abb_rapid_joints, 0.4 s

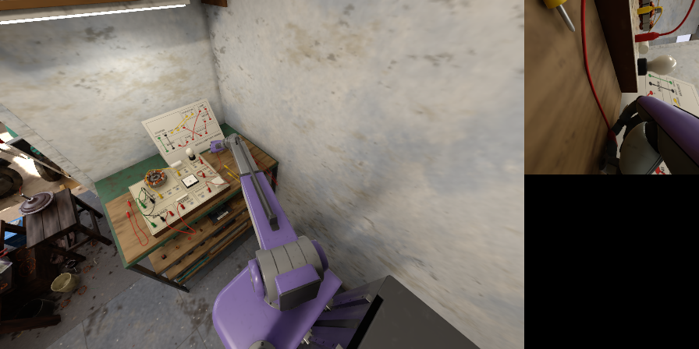R joints 25 77 289 58 -51 -135, 891 -250 866, 65 -22 -73, 38 92 5, 0, tips 17 37 104, 18 61 105, 6 36 86, -9 32 79, -18 32 70. Torso joints 697. Base. Head -42 50. Camera 13 119 1673, 48 -43 -76, -67 -74 0
MoveAbsJ [24.7,76.5,289.5,57.7,-50.8,-134.5], vmax, fine, tool0;
g_MoveTo 0.0;
Set_thumb [16.7,36.9,103.9];
Set_index [18.3,61.5,104.8];
Set_middle [6.1,36.3,86.3];
Set_ring [-8.7,31.7,78.6];
Set_little [-18.1,32.3,70.3];
Set_torso [696.8];
Set_base [0.0,0.0,0.0];
Set_head [-42.0,49.6];

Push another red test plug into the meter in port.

MoveAbsJ [24.8,76.4,289.8,57.6,-50.7,-134.8], vmax, fine, tool0;
g_MoveTo 0.5;
Set_thumb [19.2,48.7,96.3];
Set_index [21.4,48.1,96.1];
Set_middle [6.1,34.3,82.3];
Set_ring [-8.7,30.7,74.6];
Set_little [-17.0,31.2,66.7];
Set_base [0.1,0.1,0.0];
